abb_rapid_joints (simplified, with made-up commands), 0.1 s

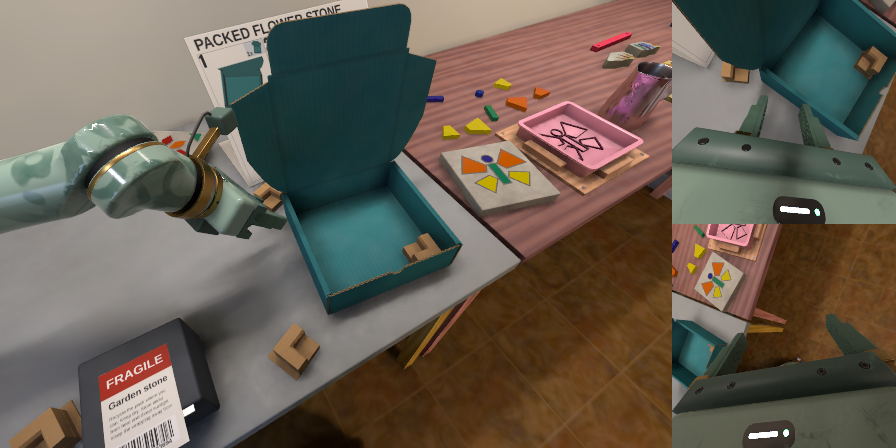R joints 96 129 -54 142 128 -94 -105, 297 -471 270, 51 -15 -84, -46 -88 -12, 110. L joints 82 50 -76 130 -145 80 15, 485 106 110, 43 -40 -81, -68 -73 0, 44. Torso joints 241. Base. Head 0 52. Camera 183 0 467, 61 0 -79, 0 -100 0
T_ROB_R: MoveAbsJ [95.6,128.8,-53.5,141.7,127.9,-93.8,-104.8], v10, fine, tool0;
T_ROB_R: g_MoveTo 110.0;
T_ROB_L: MoveAbsJ [81.7,50.3,-75.6,130.2,-144.9,79.8,15.1], v10, fine, tool0;
T_ROB_L: g_MoveTo 44.5;
Set_torso [240.7];
Set_base [0.0,0.0,0.0];
Set_head [0.1,52.0];

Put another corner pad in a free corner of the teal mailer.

T_ROB_R: MoveAbsJ [95.5,128.7,-53.4,141.6,127.9,-93.9,-104.8], v10, fine, tool0;
T_ROB_L: MoveAbsJ [80.6,55.5,-75.3,126.7,-142.7,75.3,14.2], v300, fine, tool0;
